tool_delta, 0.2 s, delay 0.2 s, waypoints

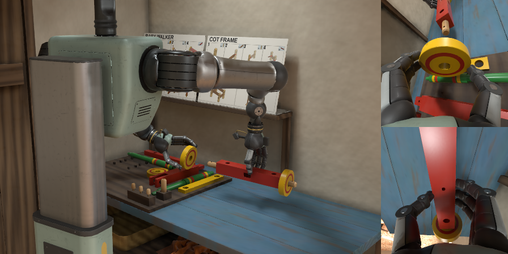R 245 580 1774, -1 100 2, 55 -2 84, 39, tips 0 -30 145, 23 27 146, 0 27 146, -23 27 146. L -21 587 1955, 84 46 -27, -52 58 -62, 92, tips 0 56 145, 23 -52 147, 0 -54 147, -23 -78 145. Base. Camera 731, 0 23 97, 100 0 0

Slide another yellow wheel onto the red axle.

R501499498500500500485t500525492i500487497m500486495r500487497 L513504537504510494486t500472498i500522499m500522500r500500500 B500500500
